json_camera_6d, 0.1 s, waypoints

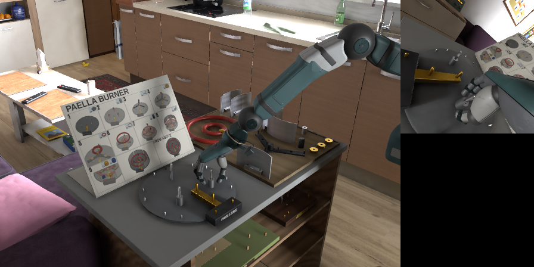R 35 146 1266, -1 89 46, -100 -1 0, 33, tips 15 23 124, 24 71 126, 6 71 126. Base. Camera 751, 1 -89 -46
{"arm": {"position": [0.035, 0.146, 1.266], "rotation": [-0.002, 0.462, -0.887, -1.000, -0.006, -0.001], "gripper": 0.033, "thumb": [0.015, 0.023, 0.124], "index": [0.024, 0.071, 0.126], "middle": [0.006, 0.071, 0.126]}, "base": [0.000, 0.000, 0.000]}

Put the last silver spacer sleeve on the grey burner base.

{"arm": {"position": [0.036, 0.084, 1.234], "rotation": [0.000, 0.459, -0.888, -1.000, -0.005, -0.003], "gripper": 0.033, "thumb": [0.015, 0.023, 0.124], "index": [0.024, 0.070, 0.126], "middle": [0.006, 0.071, 0.126]}, "base": [0.000, 0.000, 0.000]}
